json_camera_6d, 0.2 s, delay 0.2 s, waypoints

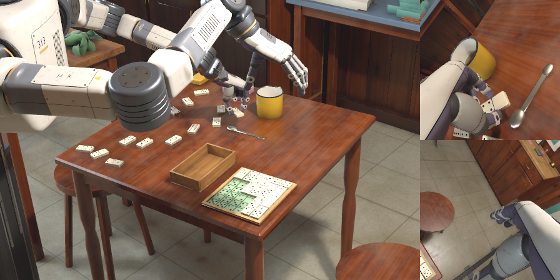R 142 -119 1430, 5 87 49, 99 2 -14, 96, tips 15 -12 123, 21 106 124, 4 106 125, -13 107 122, -28 104 102. L 83 -94 2029, 4 87 50, -89 26 -38, 9, tips 15 -30 124, 15 -65 125, 7 -44 65, -10 -41 57, -21 -41 52. Base. Camera 983, -5 -87 -49
{"right": {"position": [0.142, -0.119, 1.430], "rotation": [0.134, -0.495, 0.858, 0.990, 0.025, -0.140], "gripper": 0.096, "thumb": [0.015, -0.012, 0.123], "index": [0.021, 0.106, 0.124], "middle": [0.004, 0.106, 0.125], "ring": [-0.013, 0.107, 0.122], "little": [-0.028, 0.104, 0.102]}, "left": {"position": [0.083, -0.094, 2.029], "rotation": [0.460, 0.426, -0.779, -0.887, 0.264, -0.379], "gripper": 0.009, "thumb": [0.015, -0.030, 0.124], "index": [0.015, -0.065, 0.125], "middle": [0.007, -0.044, 0.065], "ring": [-0.010, -0.041, 0.057], "little": [-0.021, -0.041, 0.052]}, "base": [0.000, 0.000, 0.000]}

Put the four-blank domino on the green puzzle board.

{"right": {"position": [0.142, -0.119, 1.430], "rotation": [0.134, -0.495, 0.858, 0.990, 0.024, -0.140], "gripper": 0.096, "thumb": [0.015, -0.012, 0.123], "index": [0.021, 0.106, 0.124], "middle": [0.004, 0.106, 0.125], "ring": [-0.013, 0.107, 0.122], "little": [-0.028, 0.104, 0.102]}, "left": {"position": [0.083, -0.069, 1.985], "rotation": [-0.055, 0.497, -0.866, -0.998, -0.013, 0.055], "gripper": 0.000, "thumb": [0.016, -0.041, 0.121], "index": [0.017, -0.054, 0.122], "middle": [0.007, -0.045, 0.062], "ring": [-0.010, -0.042, 0.056], "little": [-0.021, -0.041, 0.052]}, "base": [0.000, 0.000, 0.000]}
